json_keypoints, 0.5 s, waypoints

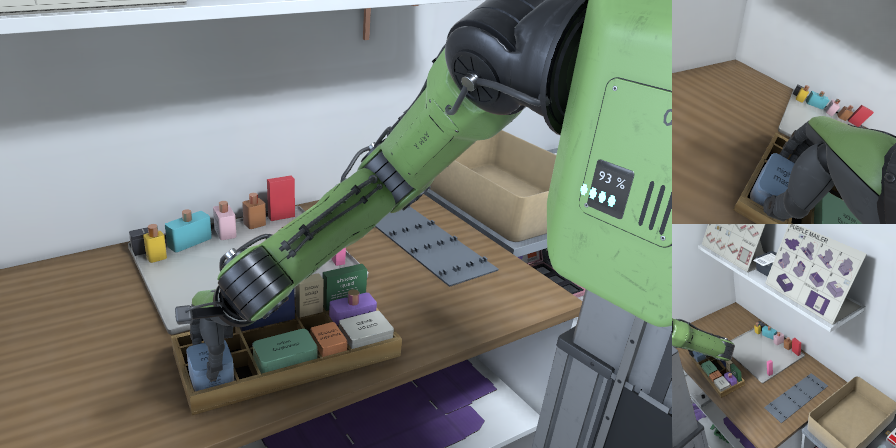R 285 -456 71, 13 -8 -99, -20 -98 6, 50, tips 17 12 124, 21 77 125, 4 77 125, -10 40 66. Base. Camera 548 198 662, -52 -70 -48, -81 59 2
{"arm": {"points": [269.6, -445.8, 189.2, 292.1, -421.4, 68.7, 278.1, -490.1, 72.6], "thumb": [16.5, 11.6, 124.3], "index": [21.3, 76.8, 125.2], "middle": [3.8, 76.7, 125.2], "ring": [-10.0, 40.1, 65.7]}, "base": [0.0, 0.0, 0.000]}

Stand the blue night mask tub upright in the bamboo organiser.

{"arm": {"points": [270.3, -445.5, 170.7, 291.3, -428.4, 50.6, 280.4, -482.4, 53.7], "thumb": [16.7, 18.7, 123.9], "index": [21.2, 72.6, 124.7], "middle": [3.9, 73.0, 124.5], "ring": [-10.0, 40.2, 66.0]}}
